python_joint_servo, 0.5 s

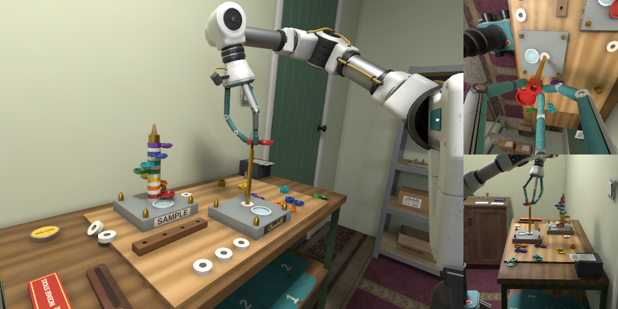R joints 133 22 -110 88 -57 104 -86, 478 -65 240, -17 -24 -96, 82 -58 0, 23, tips 0 -34 200, 7 5 200, -8 5 200. Torso joints 236. Base. Camera 153 497 310, 55 -81 -18, -82 -57 7
arm.servo_j([2.322, 0.382, -1.920, 1.531, -0.994, 1.809, -1.493])
arm.gripper.move(0.023)
arm.move_thumb(0.000, -0.034, 0.200)
arm.move_index(0.007, 0.005, 0.200)
arm.move_middle(-0.008, 0.005, 0.200)
torso.move(0.236)
base.move(0.000, 0.000, 0.000)

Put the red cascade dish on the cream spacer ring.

arm.servo_j([2.256, 0.390, -1.938, 1.584, -1.047, 1.737, -1.460])
arm.gripper.move(0.008)
arm.move_thumb(0.000, -0.028, 0.199)
arm.move_index(0.007, 0.000, 0.200)
arm.move_middle(-0.008, 0.002, 0.199)
